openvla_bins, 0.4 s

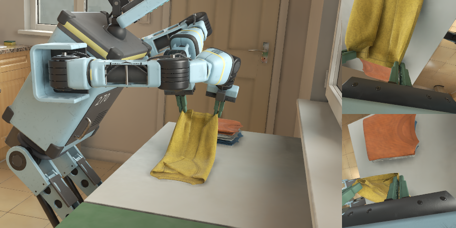R 177 -4 1649, -12 83 54, 96 24 -17, 4. L 46 -19 1679, 15 86 48, -95 -1 31, 5. Base. Camera 524, 6 -97 -24

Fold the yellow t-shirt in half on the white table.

131 102 128 139 129 125 0 131 102 127 140 130 125 14 128 128 128
